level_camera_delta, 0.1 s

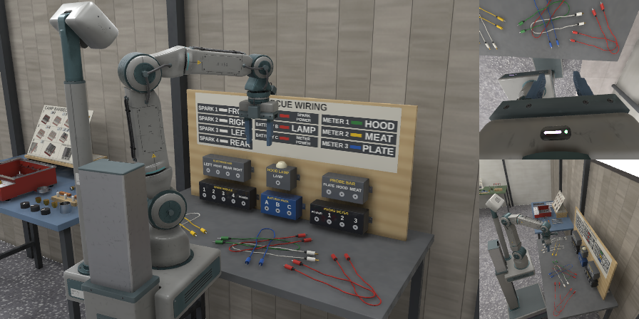R 54 341 1442, 1 100 1, 90 0 -43, 56. Camera 773, 0 27 96, 100 2 0

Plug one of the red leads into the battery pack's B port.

R512535523506511497477
